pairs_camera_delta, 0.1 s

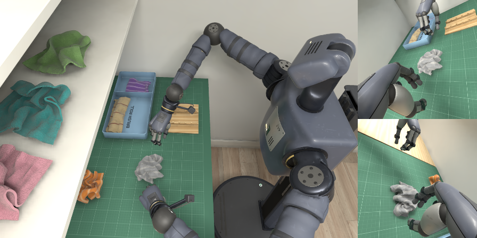R -78 92 1138, -7 70 71, -56 56 -61, 31, tips 15 24 124, 24 70 125, 6 70 126, -10 40 66, -21 39 59. L -81 307 968, 1 47 88, 52 75 -41, 29, tips 15 -25 124, 23 -69 125, 7 -70 125, -10 -40 66, -22 -39 59. Base. Camera 1840, 0 -63 -78

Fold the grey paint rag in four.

R: position x=-2 y=+35 z=-11 rotation rx=+0.5 ry=-2.4 rz=-3.8 grip=+3 thumb thumb_x=+0 thumb_y=-1 thumb_z=+0 index index_x=+0 index_y=+1 index_z=+0 middle middle_x=+0 middle_y=+1 middle_z=+0 ring ring_x=+0 ring_y=+0 ring_z=+0 little little_x=+0 little_y=+0 little_z=+0 | L: position x=+0 y=+13 z=-13 rotation rx=+1.5 ry=+0.3 rz=+1.1 grip=+1 thumb thumb_x=+0 thumb_y=+0 thumb_z=+0 ring ring_x=+0 ring_y=+0 ring_z=+0 little little_x=+0 little_y=+0 little_z=+0 | base forward=+0 left=+0 turn_left=+0.0
